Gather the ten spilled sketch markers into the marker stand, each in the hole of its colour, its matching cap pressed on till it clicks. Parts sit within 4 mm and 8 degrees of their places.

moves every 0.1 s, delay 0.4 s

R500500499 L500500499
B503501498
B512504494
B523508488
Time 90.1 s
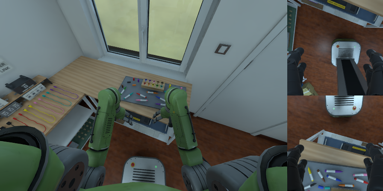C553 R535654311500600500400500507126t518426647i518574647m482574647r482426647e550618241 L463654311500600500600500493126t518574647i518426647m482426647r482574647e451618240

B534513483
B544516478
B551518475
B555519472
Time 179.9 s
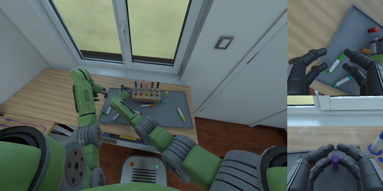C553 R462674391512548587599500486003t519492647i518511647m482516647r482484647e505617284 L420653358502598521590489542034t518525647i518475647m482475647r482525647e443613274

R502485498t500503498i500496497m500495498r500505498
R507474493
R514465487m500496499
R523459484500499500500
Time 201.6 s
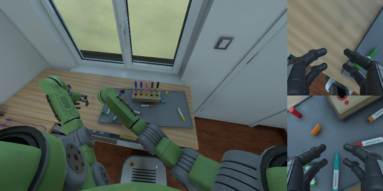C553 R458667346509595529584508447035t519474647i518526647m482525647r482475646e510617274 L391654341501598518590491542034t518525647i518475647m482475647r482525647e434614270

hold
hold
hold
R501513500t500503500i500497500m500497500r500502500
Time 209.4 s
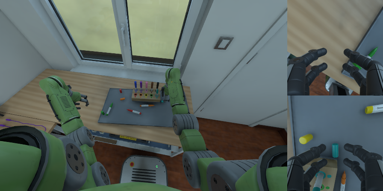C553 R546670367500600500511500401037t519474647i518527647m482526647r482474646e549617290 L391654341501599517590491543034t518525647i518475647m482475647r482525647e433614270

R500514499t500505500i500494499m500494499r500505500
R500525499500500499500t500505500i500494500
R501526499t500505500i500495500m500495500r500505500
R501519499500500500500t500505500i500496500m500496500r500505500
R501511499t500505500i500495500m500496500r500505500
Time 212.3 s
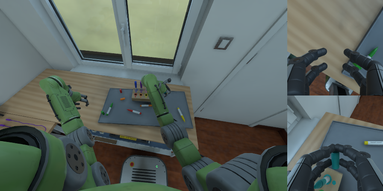C553 R545649371564568535534515407000t519495645i518506646m482515646r482486646e534621279 L391654341502599517590491543034t518525647i518475647m482475647r482525647e433614271

R483498503508490480500
R491502504505493486500t500507497i500490495m500487495r500513495
R497503502502496493500t500513493i500481490m500478490r500521490
Rt500512494i500483491m500480491r500520491
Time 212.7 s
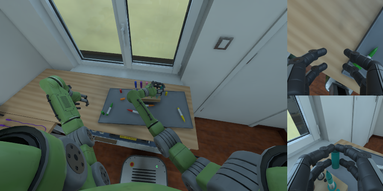C553 R532641373578517560560506420000t519493645i518507645m482516646r482485646e527628271 L391654341501599517590491543034t518525647i518475647m482475647r482525647e433614271

R501499499t500504498i500493497m500490496r500510496
Rt500500501i500500501m500497499r500504499
Rt500499500
Rr500504499
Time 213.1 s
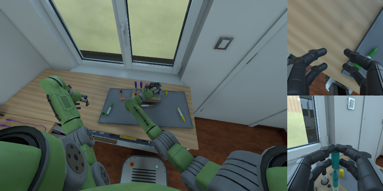C553 R528641374575500567567500425000t519495645i518506645m482515646r482486646e526630271 L391654341501599517590491543034t518525647i518475647m482475647r482525647e433614270

Rt500501499i500499499
R502499499t500507497i500491495m500487495r500513495
Rt500513494i500482490m500478491r500521491
Rt500512494i500484491m500480491r500520491
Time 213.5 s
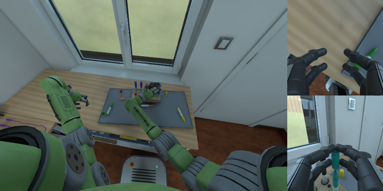C553 R528641374574500567567499426000t519493645i518507646m482516646r482485646e527630270 L391654341502599517590491543034t518525647i518475647m482475647r482525647e433614271

Rt500504498i500494497m500490496r500510496
Rt500499500i500501500m500497499r500504499
hold
Rt500499500
hold
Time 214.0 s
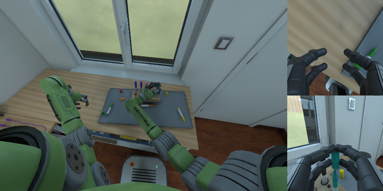C553 R528641374574500567567499426000t519494645i518506645m482515646r482486646e527630270 L391654341502599517590491543034t518525647i518475647m482475647r482525647e433614271

Rt500507497i500490496m500486495r500514495
Rt500513493i500482490m500478490r500522489
Rt500514493i500481489m500476489r500524488
Rt500506497i500491496m500486495r500514494
Rt500498501i500502501m500496499r500503499
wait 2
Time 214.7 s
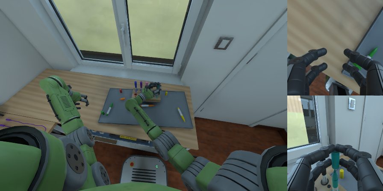C553 R528641374574500567567499426000t519494644i518506644m482515646r482486646e527630270 L391654341502599517590491543034t518525647i518475647m482475647r482525647e433614271

hold
Rt500506497i500491496m500486495r500514495
Rt500513493i500482490m500478490r500522490
Rt500514492i500480489m500476488r500524488
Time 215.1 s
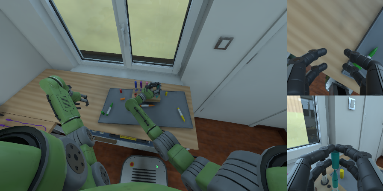C553 R528641374574500567567499426000t519493645i518507645m482515646r482485646e527630270 L391654341502599517590491543034t518525647i518475647m482475647r482525647e433614271

Rt500508496i500489494m500483493r500517493
Rt500501500i500499500m500494498r500507498
Rt500498501i500502501m500497499r500503499
Ri500502501
Rt500499500
Rt500504498i500495498m500490496r500510496
Rt500511495i500485493m500481492r500519492
Rt500514493i500480489m500476489r500524488
Rt500509495i500487493m500482492r500518492
Rt500501499i500498499m500493497r500508497
Rt500497501i500502501m500497499r500503499
Ri500502501
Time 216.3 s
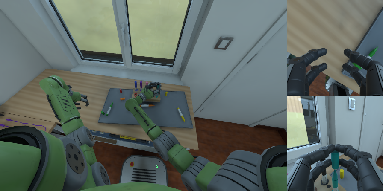C553 R528641374574500567567499426000t519495644i518506644m482515646r482486646e527630270 L391654341502599517590491543034t518525647i518475647m482475647r482525647e433614271

Rr500504499
Rt500506498i500493497m500488496r500512496
Rt500513494i500483491m500479491r500521491
Rt500515493i500480489m500476489r500524489
Rt500507496i500489494m500484493r500516493
Rt500499500i500499500m500495498r500505498
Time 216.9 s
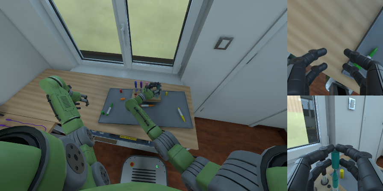C553 R528641374574500567567499426000t519492645i518508645m482516646r482485646e527630270 L391654341502599517590491543034t518525647i518475647m482475647r482525647e433614271

Rt500498500i500502501m500497499r500503499
Rt500498500
hold
Rt500505498i500493497m500488496r500512496
Rt500512494i500484491m500479491r500521490
Rt500514493i500480489m500476489r500524488
Rt500508497i500489495m500484494r500516494
Rt500500501i500500501m500495498r500505498
Rt500498501i500502501m500497499r500503499
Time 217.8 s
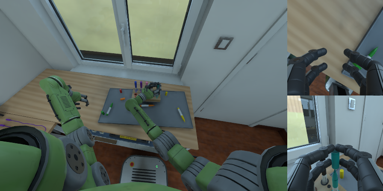C553 R528641374574500567567499426000t519493644i518506644m482515646r482486646e527630270 L391654341502599517590491543034t518525647i518475647m482475647r482525647e433614271

hold
Rm500496499
Rt500506497i500491496m500486495r500514495
Rt500513493i500482490m500478490r500522490
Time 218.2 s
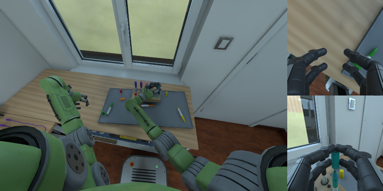C553 R528641374574500567567499426000t519493645i518507645m482515646r482485646e527630270 L391654341502599517590491543034t518525647i518475647m482475647r482525647e433614271

R501502499501500500500t500514493i500481489m500476489r500524489
R501506500502501499500t500507497i500491495m500485494r500515494
R501510500t500499501i500501501m500496499r500504499
R501514500t500498501i500502501m500497499r500503499
R501516499i500502501
R501516499
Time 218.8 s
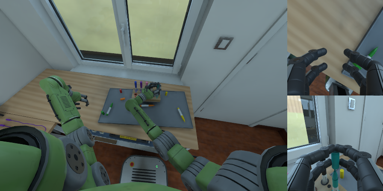C553 R528641374574499567567500426000t519495644i518505644m482514646r482486646e527630270 L391654341502599517590491543034t518525647i518475647m482475647r482525647e433614271

R501518499t500506497i500491496m500487495r500513495
R502520498t500513494i500482491m500478490r500522490
R503520497t500514493i500480489m500476489r500524488
R504524496
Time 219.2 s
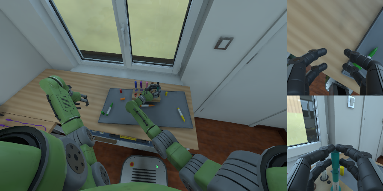C553 R528648375575498566566500425000t519493645i518508645m482516646r482485646e526631272 L391654341502599517590491543034t518525647i518475647m482475647r482525647e433614270

R505525496t499513494i500481490
R506525497i500480490
Rt499514494
Rt499514493
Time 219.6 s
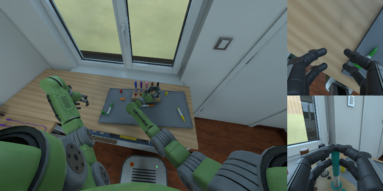C553 R528652376575496567567502425000t519495644i518506644m482515646r482487646e525631275 L391654342502598517590491543034t518525647i518475647m482475647r482525647e434615272

Ri500480489
R505518497t499512494i500482491m500480491r500520491
R503505499t499499499i500497497m500491496r500508496
R502498500t499485501i500513501m500505500r500493500
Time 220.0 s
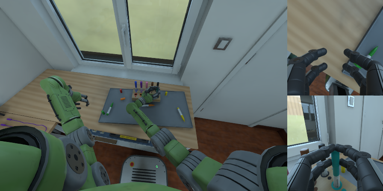C553 R528652377574495567567502426000t519495645i518506645m482515646r482487646e524631277 L391654342502598518590491542034t518525647i518475647m482475647r482525647e434615273

R502497500t499480502i500519502m500511501r500488501
R497497495i500520503m500512501r500488501
R489497487i500518502m500509500
R492495478501504506500t500497500i500512501m500504500r500497500 L507500499500503500500
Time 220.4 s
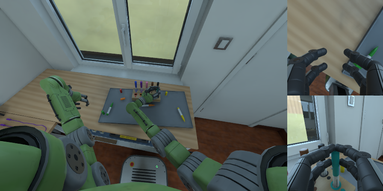C553 R528651376575497566566501425000t519494645i518506645m482515646r482486646e525631275 L391654342502598517590491542034t518525647i518475647m482475647r482525647e434614272

R505492472503510517500i500503500m500500499 L520504504498509501500
R524492470505517528500i500498500m500498500 L535509510495516502500
R541495473507522535500 L547515513494521502500
R551497479507525538500i500497500 L553518515494524502500
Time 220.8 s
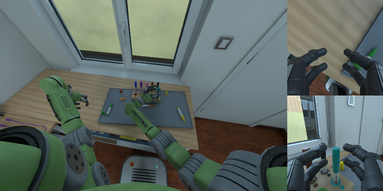C553 R525650372575499566566500425035t518475647i518526647m482527647r482474647e524631272 L391654341502599517590491542034t518525647i518475647m482475647r482525647e433614270

R555499484508526538500 L554518515494524502500
R556499488508526538500 L550516513495523502500
R556499489508526538500 L543516510496520502500
R556498489509527538500 L533515507497515501500
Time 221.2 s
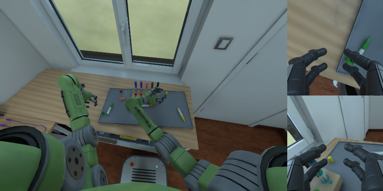C553 R537649360584529547538530413036t518475647i518527647m482526646r482474647e528631268 L407660346503600509598496518034t518525647i518475647m482475647r482525647e438614272

R558499487509527537500 L523513505499510501500
R559500485509526536500 L513510502500506500500
R559501484510525536500
R555501484510523534500
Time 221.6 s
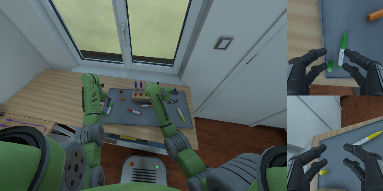C553 R560650354568569523482546413035t518475647i518526647m482526647r482474647e539629269 L426667351501600501599500487034t518525647i518475647m482475647r482525647e444615276

R548500485508521530500
R539501487506516523500
R528502490505511516500
R517503493503507509500
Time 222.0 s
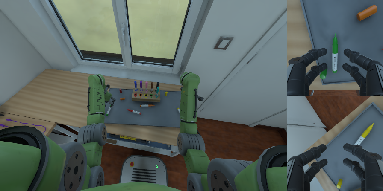C553 R584651348529594516430532437035t518475647i518525647m482526647r482474647e553627270 L431670352500600500598500479034t518525647i518475647m482475647r482525647e445616277

hold
hold
hold
R500499499
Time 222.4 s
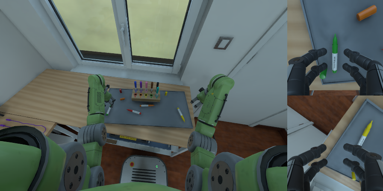C553 R597652343502598521411511456035t518475647i518525647m482526647r482474647e565628270 L431670352500600500598500479034t518525647i518475647m482475647r482525647e445616277

hold
R499500499
hold
hold
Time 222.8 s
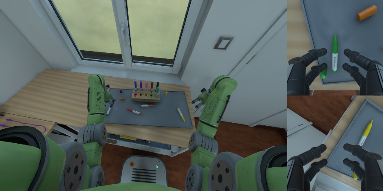C553 R599653343502598521410511457035t518475647i518525647m482526647r482474647e567628270 L431670352500600500598500480034t518525647i518475647m482475647r482525647e445616277

hold
L500514499t500495500i500505500m500505500r500494500
L500526499500500501500
L499526499t500495500i500505500
L500518499t500495500i500505500m500505500r500494500
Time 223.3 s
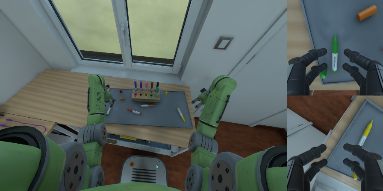C553 R598653343502598521410511457035t518475647i518525647m482526647r482474647e567628269 L431670352500600500598500480034t518525647i518475647m482475647r482525647e445616277

R500499499 L500511499t500495500i500505500m500505500r500494500
L500505499t500495500i500505500m500505500r500494500
Lt500495500i500505500m500505500r500494500
L500500499t500495500i500505500m500505500r500494500
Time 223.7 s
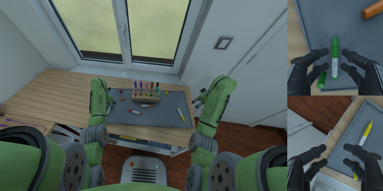C553 R598653343502598521410511457035t518475647i518525647m482526647r482474647e567628269 L431679352500600500598500480025t518521647i518479647m482479647r482520647e445620277

Lt500495500i500505500m500505500r500494500
Lt500496498i500506498m500506498r500493497
Lt500490495i500516493m500515493r500484492
Lt500484492i500524488m500524488r500475487
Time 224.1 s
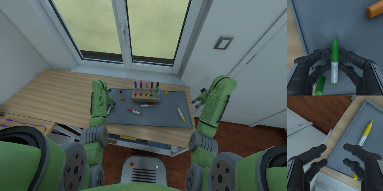C553 R598653343502598521410511457035t518475647i518525647m482526647r482474647e567628270 L431682352500600500598500480014t518515647i518484647m482484647r482515647e445621276

L499499499t500484492i500524487m500524487r500475487
L499494499m500524488
L502487500501499500500i500523488
L515482505504498502500i500523489m500523489
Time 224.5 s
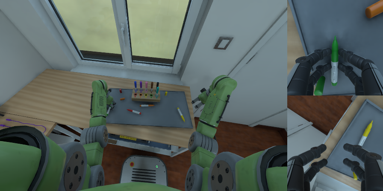C553 R598653343502598521410511457035t518475647i518525647m482526647r482474647e567628270 L431682352500600500598500480011t518513647i518486647m482486647r482513647e445621277

L530479510509496505500
L543480512514495507500
L550482514519494508500
L552482513522494507500
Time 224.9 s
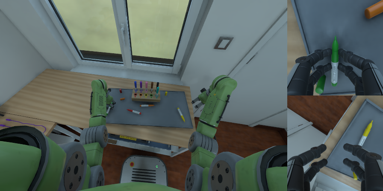C553 R598653343502598521410511457035t518475647i518525647m482526647r482474647e567628269 L431679352500600500598500480009t518512646i518487646m482487646r482512647e446621276

L552482512525495505500
L551483509526496503500
L552483507528497501500
L552482506531498499500
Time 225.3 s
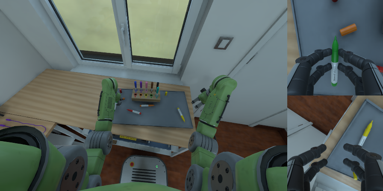C553 R598653343502598521410511457035t518475647i518525647m482526647r482474647e567628269 L447671358489597519598513488009t518512646i518487646m482487646r482512647e452623270

L551482504533500498500
L550482504534503496500
Re499496499 L550482505535507494500
L550486507535511492500
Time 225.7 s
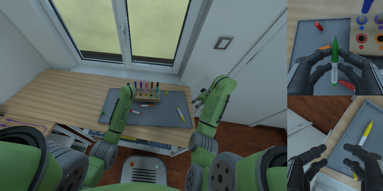C553 R598653343502598521410511457035t518475647i518525647m482526647r482474647e567628270 L472662365481579558598521503009t518512646i518487646m482487646r482512647e457632257

L550490508535515491500
L545496509530517491500
L538501509523517492500
L527505510514513495500
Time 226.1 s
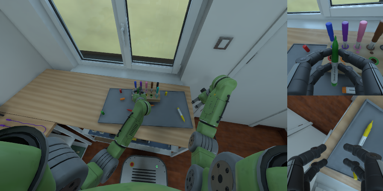C553 R598652343502598521410511457035t518475647i518525647m482526647r482474647e566627270 L492654367487548587599514507009t518512646i518487646m482487646r482512647e456638251

L516507510507508498500
L506505507503504499500
hold
hold
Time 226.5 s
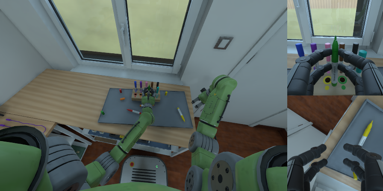C553 R598652343502598521410511457035t518475647i518525647m482526647r482474647e566627269 L514651372514505599599501486009t518512646i518487646m482487646r482512647e457646251

hold
L499499500
hold
L498499500
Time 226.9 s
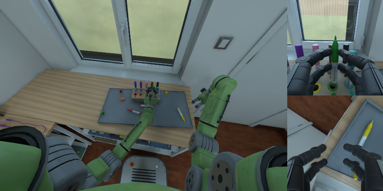C553 R598652343502598521410511457035t518475647i518525647m482526647r482474647e566627269 L517652374519501598598500481009t518512646i518487646m482487646r482512647e458646252

L498498500501500500500
L498498500
hold
hold
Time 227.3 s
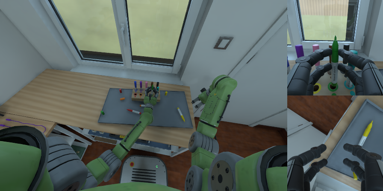C553 R598652343502598521410511457035t518475647i518525647m482526647r482474647e566627269 L517652375519501598598500481009t518512646i518487646m482487646r482512647e458646252

hold
L498503500499499499500
L498507500
L498510499
L499512499
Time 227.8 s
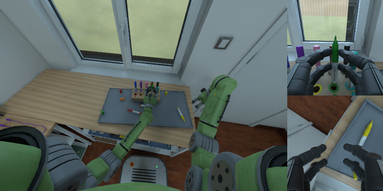C553 R598652343502598521410511457035t518475647i518525647m482526647r482474647e566627269 L517652375519500598598501481009t518512646i518487646m482487646r482512647e458646252

L499515500
L500518499
L499517499
L499511499
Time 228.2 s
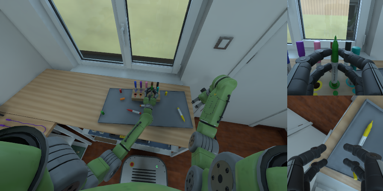C553 R598652343502598521410511457035t518475647i518525647m482526647r482474647e566627269 L516655375518501598598500482009t518512646i518487646m482487646r482512647e458647252

L499506499
hold
hold
hold
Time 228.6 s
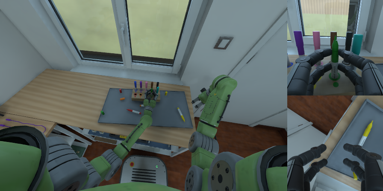C553 R598652343502598521410511457035t518475647i518525647m482526647r482474647e566627269 L516663375518501598598500482009t518512646i518487646m482487646r482512647e458648253

hold
hold
hold
L499500498
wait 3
Lt500492496i500512495m500512495r500487494
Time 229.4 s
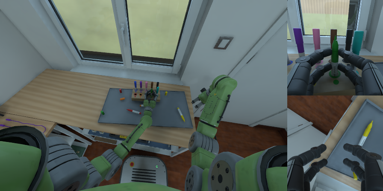C553 R598652343502598521410511457035t518475647i518525647m482526647r482474647e566627269 L516664375518501598598500482009t518512646i518487646m482487646r482512647e458648253

L500501499t500499500i500501500m500501500r500499500
L499500499t500501500i500499500m500499500r500501500
L499499497t500501500i500499500m500499500r500501500
L497498489t500502500i500498500m500499500r500502500
L495497481499499499500t500502500i500498500m500498500r500502500
L488496478494493494500t500509500i500492500m500492500r500509500
